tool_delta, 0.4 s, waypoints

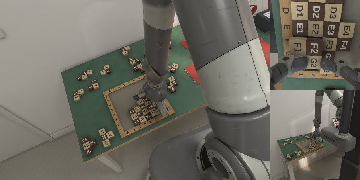R 15 731 395, -1 100 0, -41 0 91, 21, tips 0 -25 158, 30 94 176, 0 19 160, -30 94 176. Base. Camera 775, -10 83 55, 99 12 0

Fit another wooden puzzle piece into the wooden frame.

R500500511501501500485t500507497i500500500m500489495r500500499
